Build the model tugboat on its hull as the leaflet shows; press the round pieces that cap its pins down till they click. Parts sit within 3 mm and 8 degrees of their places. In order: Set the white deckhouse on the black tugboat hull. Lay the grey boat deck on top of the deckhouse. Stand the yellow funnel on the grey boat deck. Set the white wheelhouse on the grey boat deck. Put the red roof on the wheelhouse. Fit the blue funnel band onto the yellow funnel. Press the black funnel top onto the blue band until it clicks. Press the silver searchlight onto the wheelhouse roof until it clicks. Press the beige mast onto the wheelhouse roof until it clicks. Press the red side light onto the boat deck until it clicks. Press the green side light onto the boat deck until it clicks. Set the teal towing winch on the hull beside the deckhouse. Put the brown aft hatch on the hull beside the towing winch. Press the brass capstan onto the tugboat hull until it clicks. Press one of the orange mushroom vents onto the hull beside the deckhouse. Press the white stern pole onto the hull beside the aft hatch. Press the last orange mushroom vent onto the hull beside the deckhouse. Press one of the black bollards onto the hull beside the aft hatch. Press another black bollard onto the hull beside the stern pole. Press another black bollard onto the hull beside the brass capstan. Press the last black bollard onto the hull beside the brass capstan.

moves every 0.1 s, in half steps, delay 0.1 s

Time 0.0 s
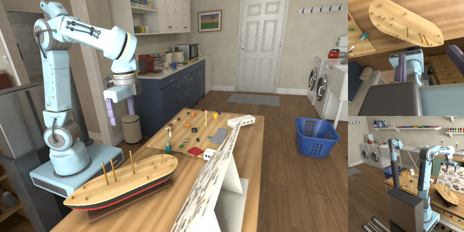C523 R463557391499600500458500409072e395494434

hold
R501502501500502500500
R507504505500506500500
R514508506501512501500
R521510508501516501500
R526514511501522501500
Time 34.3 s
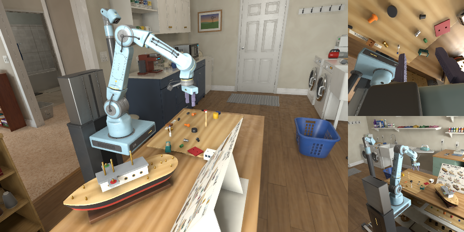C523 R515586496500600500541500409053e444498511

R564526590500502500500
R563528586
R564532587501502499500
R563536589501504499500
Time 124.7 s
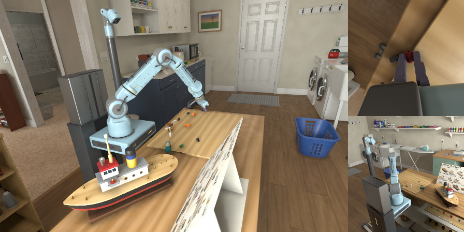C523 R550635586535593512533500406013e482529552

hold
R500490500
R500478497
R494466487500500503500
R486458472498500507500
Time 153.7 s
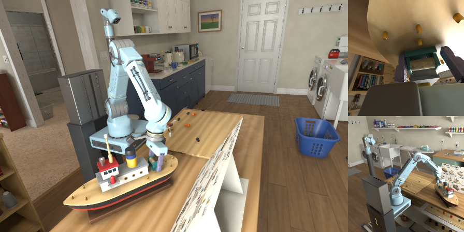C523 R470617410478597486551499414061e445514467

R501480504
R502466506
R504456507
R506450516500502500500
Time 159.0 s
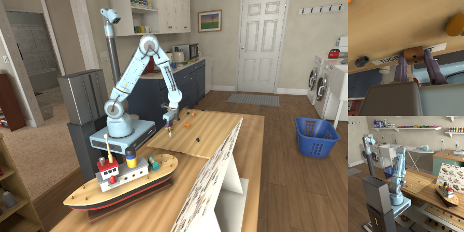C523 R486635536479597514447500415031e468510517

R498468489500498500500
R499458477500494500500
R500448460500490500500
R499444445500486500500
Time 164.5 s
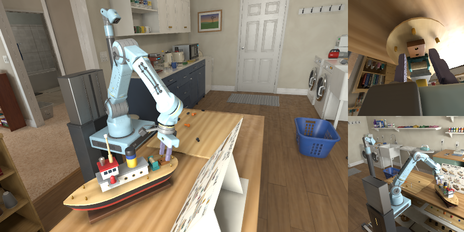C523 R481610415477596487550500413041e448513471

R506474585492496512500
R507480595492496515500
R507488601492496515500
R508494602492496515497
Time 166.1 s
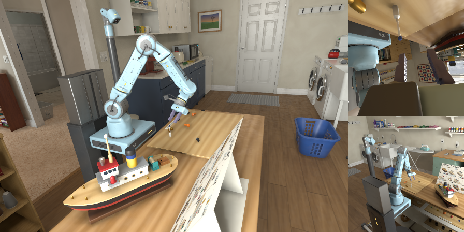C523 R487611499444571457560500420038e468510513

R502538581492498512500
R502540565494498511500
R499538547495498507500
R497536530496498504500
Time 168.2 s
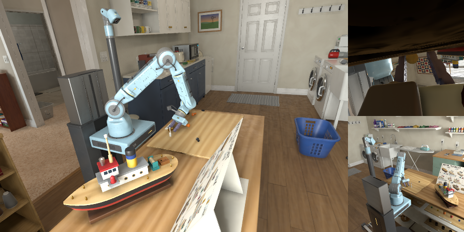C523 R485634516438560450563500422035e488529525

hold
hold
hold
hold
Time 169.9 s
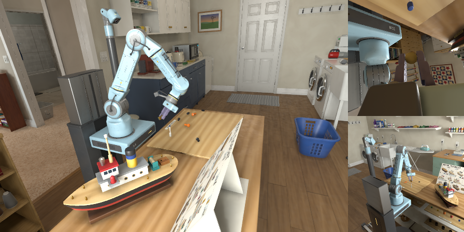C523 R473603495441576474542501409019e452501510

R457452415508528476500
R458458414507528475500
R458464414506528476500
R459470411504528475500
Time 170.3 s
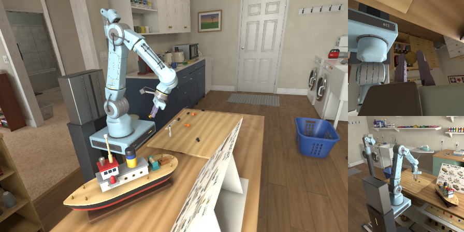C523 R464593477453588491522502403019e433495508

R459476411503528473500
R459480411502530475500
R460484410500530473500
R460488410499528474500
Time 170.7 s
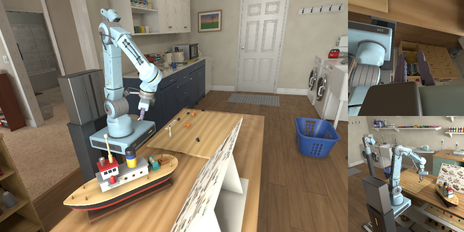C523 R455588459470595502501502400019e424493507

R459490411496528474500
R460494410496528474500
R460498413496528474500
R460500410493528474500
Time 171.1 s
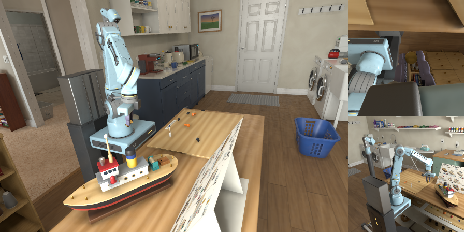C523 R446586439490599505480503402019e422494501

R460504410492528475500
R459506408492530475500
R459508408489530475500
R459512408487528477500
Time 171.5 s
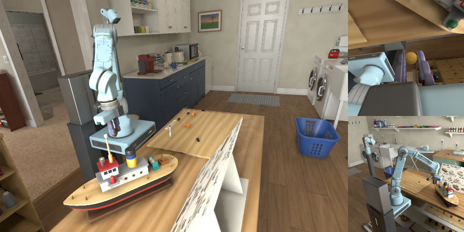C523 R437586419510600500459504409019e422497491

R459514408486528478500
R459518405486530478500
R459520408486530478500
R460524410484528479500
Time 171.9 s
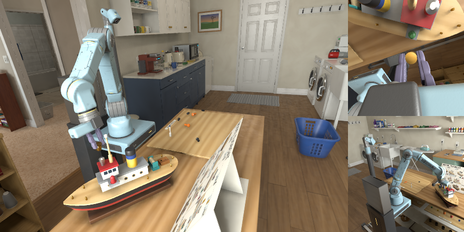C523 R428589399525596486441503419019e419501478

R460528407481528479500
R460532410480528480500
R464536417483526483500
R469540429485524486500
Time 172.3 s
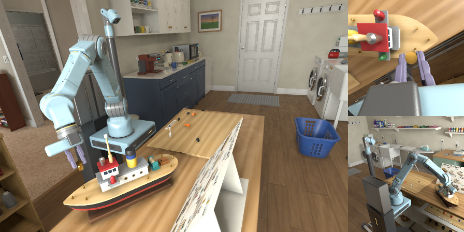C523 R418595379534588468426504433019e414508465

R483546456489514491500
R495548483495506497500
R503538497
R504526502
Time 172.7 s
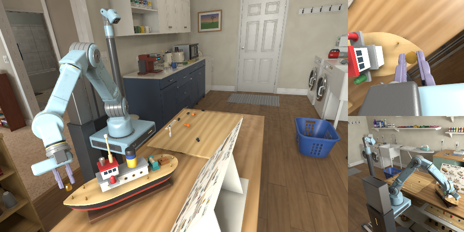C523 R413605369535583457419504442019e409514456

R501512501
hold
hold
hold
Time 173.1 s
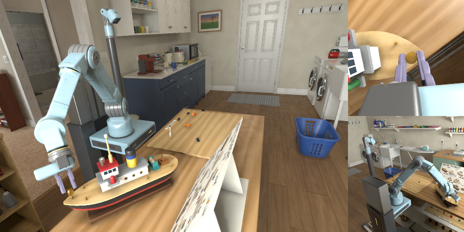C523 R413608369535583457419504442019e408516454

R503504500501500499500
R503510500503500497500
R501510499
R500508500
R500508500
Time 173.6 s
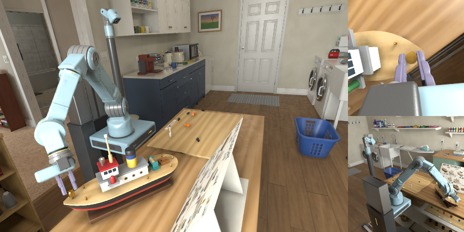C523 R414610369536584458419505442019e408517453

R500508500
R500510500
R501514501
R501516499503500500500
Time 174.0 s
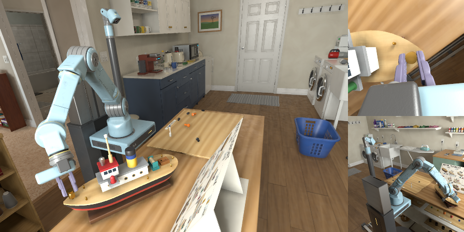C523 R414612369535583458419505442019e408517453

R503518497
R504520499503500500500
R504526499504500499500
R506524498
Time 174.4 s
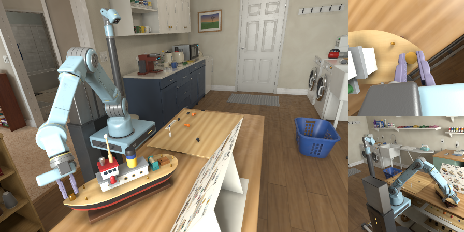C523 R414614369535584458419505442019e408518451

hold
hold
R504514499503500500500
R501504501500500500500
R501500501
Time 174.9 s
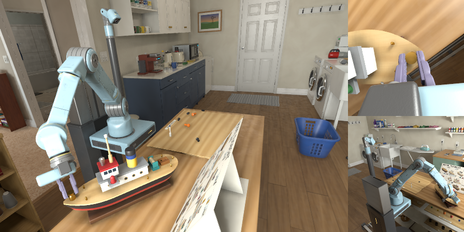C523 R414614369535584458418505443019e408518452

R500496503500500500500
hold
hold
R500496503500500500510
hold
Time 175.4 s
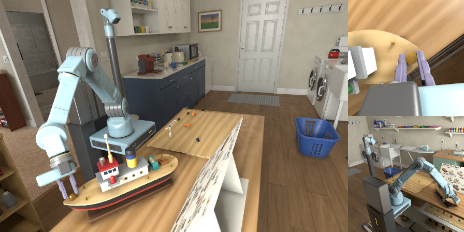C523 R414614369535584458418505443019e407518452

hold
hold
R500494500
R498486504
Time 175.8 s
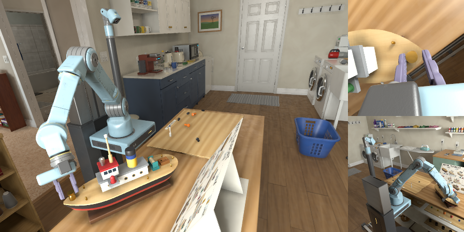C523 R414613369535584458418505443029e407517452

R499472511
R500458516501500501500
R510446526504500504500
R524440543508498506500
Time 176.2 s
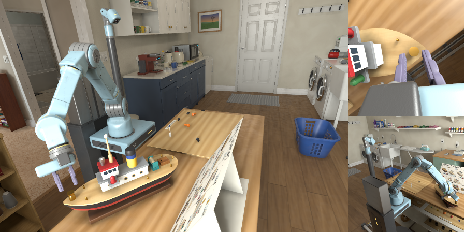C523 R414606372534584458418505443029e409514456

R538438560514498509500
R547442571516498512500
R558448580518498514500
R560458586520498514500
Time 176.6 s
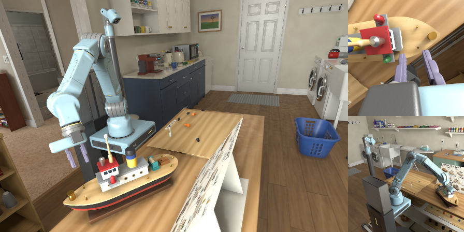C523 R423593385528590467419504442029e417505469

R561468590522498515500
R565476592520498517500
R565482592520496517500
R567488593523496517500
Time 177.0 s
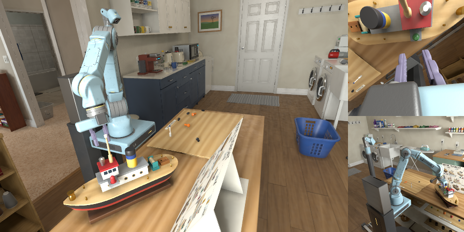C523 R436586404518596481419504442029e423499485

R568496595523498517510
R568502595523498517500
R568506595523498517500
R571510595523498517500
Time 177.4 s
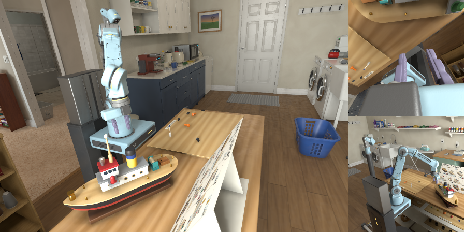C523 R450585425506600497419503441039e427496495

R568512592520498517500
R567516593520496517500
R567520593523496517500
R565524592523498517500
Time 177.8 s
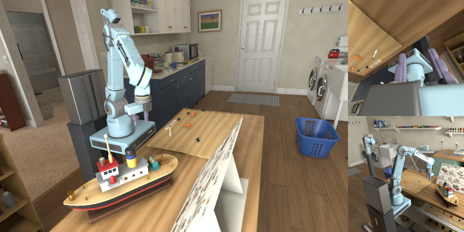C523 R465587445493599512420502440039e431496499

R565526592522498515500
R565528592522498515500
R567530590520498517500
R566532589520498517500
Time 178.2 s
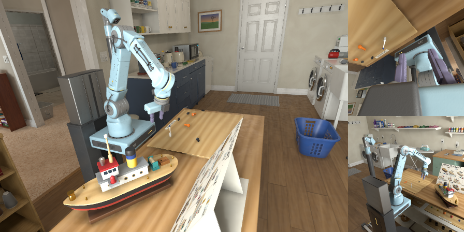C523 R479593464481594528420502439039e441499499

R563534592520500514500
R560534586520500514500
R560536586519498515500
R563540586519498515500
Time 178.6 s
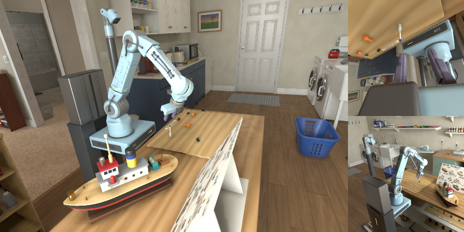C523 R493600484470586541421501439039e454504499

R560542586519498515500
R559542584519500515500
R557544583519500515500
R556546581519500512500e573560513
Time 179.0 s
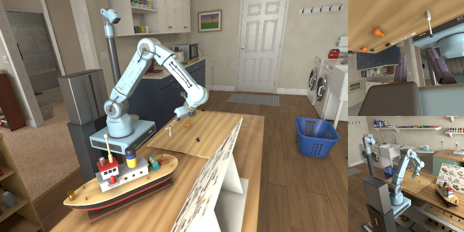C523 R506609502459575552421500438039e470514500

R555546577518500514500
R548544572516498512500
R536542559514500509500
R524536545508500506500
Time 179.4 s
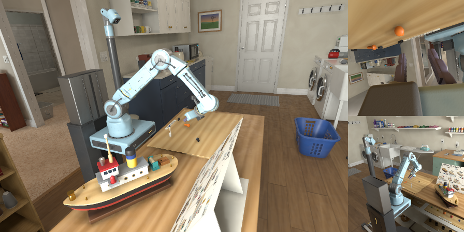C523 R518619518452564560422500437039e485527502

R515528532505500503500
R505522517
R498514507
R499506501
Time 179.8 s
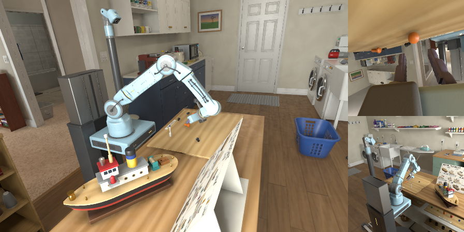C523 R520625524450560562422500438039e491534504

hold
hold
R499500499501500501500
hold
R500500500500500500500
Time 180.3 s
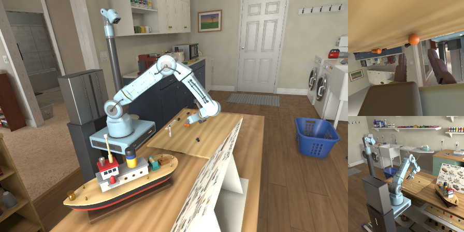C523 R520626524450560563422500438039e491535504

R499502501
R496508501
R491516502
R490524506
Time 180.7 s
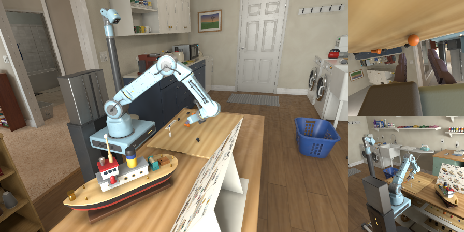C523 R520626524450560563422500438039e491535504

R488528508
R488528508
R490524506
R493516504
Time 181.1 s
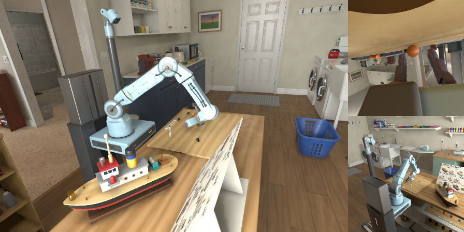C523 R517633526450560563422500438039e493538504

R496510501
R497504500
hold
R500502500500500500461
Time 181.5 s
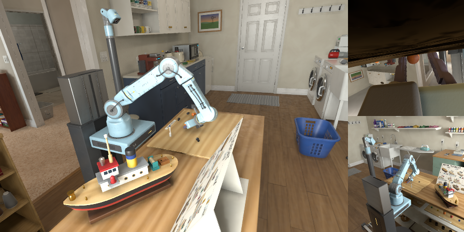C523 R516634526450560563422500438039e494538504

hold
hold
hold
hold
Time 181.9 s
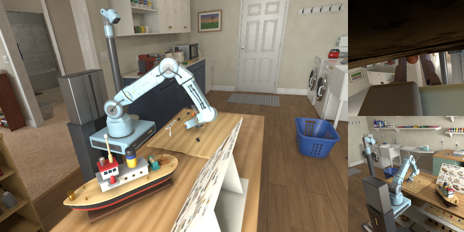C523 R516634526450560563422500438021e494538504

hold
hold
hold
R499492501
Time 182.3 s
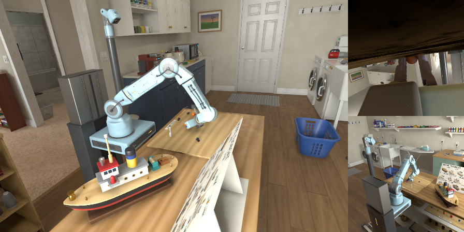C523 R516634526450560563422500438021e494538504

R499480499499500499500
R494468487495500497500
R487460474493498495500
R478454458489498491500
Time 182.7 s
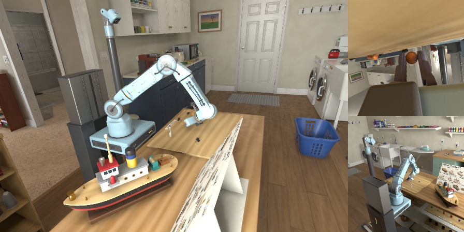C523 R515629525451562561422500438021e491535505

R469450442484498488500
R463450428480496483500
R460452418478494482500
R457454412477494480500
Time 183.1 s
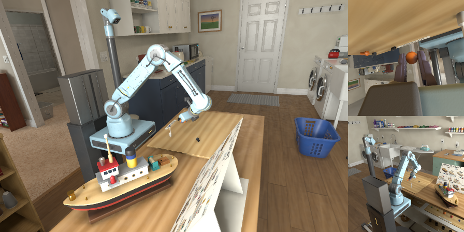C523 R508619511457574551423500436021e480522504

R456458408474496480500
R455462407473496479500
R455464407474494477500
R455468407476494479500
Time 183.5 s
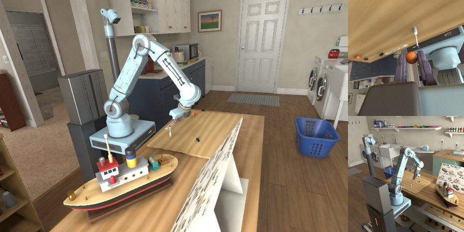C523 R498610491469588535426500433021e465509503

R455470404474496477500
R455472404474496477500
R453474402474494477500
R454478399475494474500
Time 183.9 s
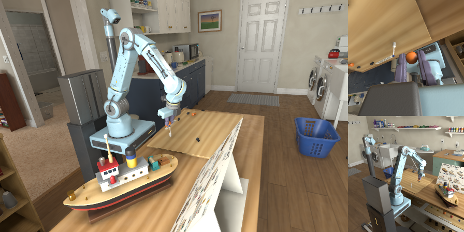C523 R488603471484597517428500430021e450502502

R454480399475496474500
R452482401475496474500
R455486401475496474500
R454490399475496474500
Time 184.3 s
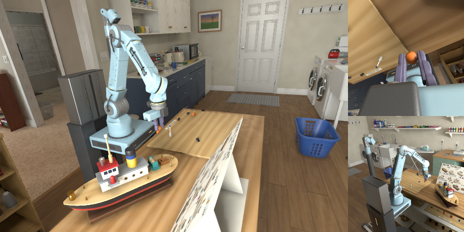C523 R477599449503600498431500427021e438497501

R452492401476496476500
R455498407476494476500
R459502411479494476500
R464508420481496479500
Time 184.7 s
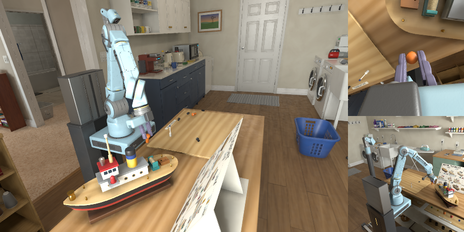C523 R467598428521596481434499425021e431497496

R465512424481498479500e481510455
R471518437484498482500
R479524455488498487500
R488524471495498491500
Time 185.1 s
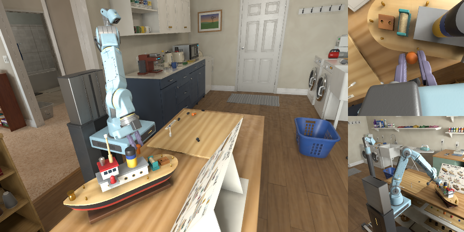C523 R460602414534589470436499423021e426499486

R495520488
R501514499499500499500
hold
hold
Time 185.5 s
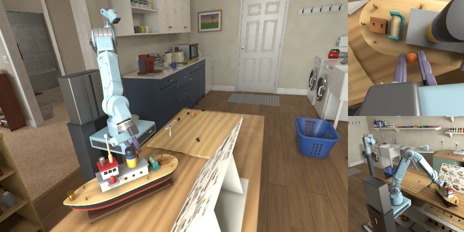C523 R459605411537587469436499423021e423501480

R500500500
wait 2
R500504500
R499510499501500501500
R499510499
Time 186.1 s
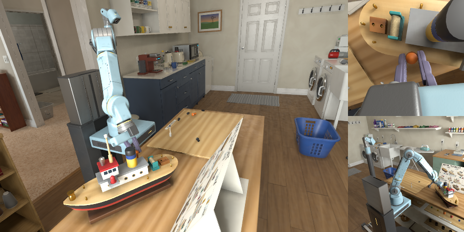C523 R459606411537587469436499423021e423501480

R500508500
R500508500
R500510500
R500510500
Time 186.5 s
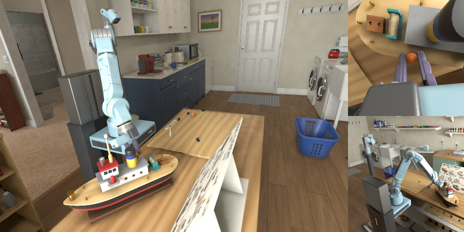C523 R459608411537588469436500423021e423502478

R500512500
R500518500
R501520499
R503522497503500500500
